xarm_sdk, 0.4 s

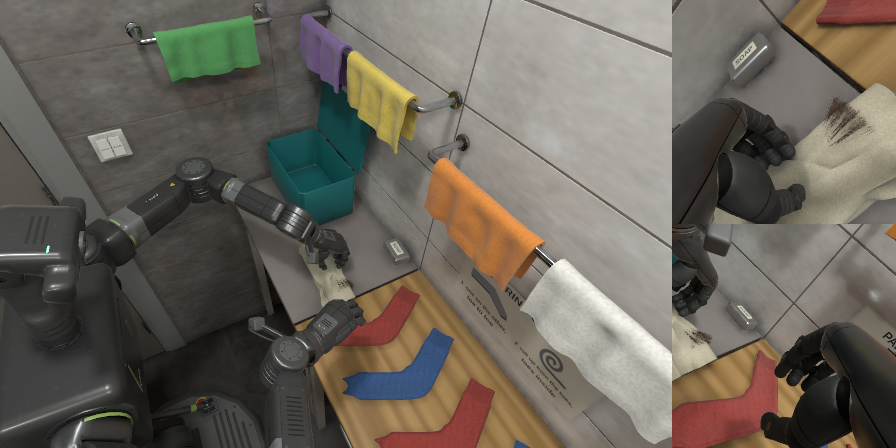R 505 -100 980, 38 18 -91, 82 39 42, 35, tips 15 22 124, 21 72 125, 4 72 125, -13 73 122, -28 75 109. L 593 127 875, -6 4 -100, -99 13 7, 26, tips 15 -26 124, 21 -67 126, 4 -67 125, -12 -68 121, -28 -70 109. Base. Camera 310 -476 1755, 30 61 -73, 90 -44 0
right.set_servo_cartesian([505.2, -99.6, 980.4, 154.9, -0.2, 115.4])
right.set_gripper_position(312)
right.move_thumb(14.8, 22.0, 124.3)
right.move_index(20.8, 72.3, 125.3)
right.move_middle(4.1, 72.1, 125.4)
right.move_ring(-12.9, 72.9, 121.5)
right.move_little(-27.8, 74.6, 109.5)
left.set_servo_cartesian([593.4, 127.2, 875.3, 176.2, 2.0, -97.8])
left.set_gripper_position(231)
left.move_thumb(14.8, -26.2, 124.2)
left.move_index(21.2, -67.2, 125.9)
left.move_middle(4.0, -67.4, 125.0)
left.move_ring(-12.2, -67.9, 121.4)
left.move_little(-27.9, -69.7, 109.4)
base.move(0.0, 0.0, 0.0)

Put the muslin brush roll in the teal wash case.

right.set_servo_cartesian([505.1, -99.6, 980.4, 154.9, -0.2, 115.4])
right.set_gripper_position(314)
right.move_thumb(15.0, 21.7, 124.3)
right.move_middle(4.1, 72.4, 125.4)
right.move_ring(-12.9, 73.0, 121.5)
right.move_little(-27.8, 74.8, 109.5)
left.set_servo_cartesian([593.3, 126.9, 865.7, 176.2, 2.0, -97.8])
left.set_gripper_position(230)
left.move_thumb(14.5, -26.6, 124.7)
left.move_index(21.2, -68.0, 125.3)
left.move_middle(4.0, -67.5, 125.1)
left.move_ring(-12.2, -67.9, 121.5)
left.move_little(-27.8, -69.5, 109.4)
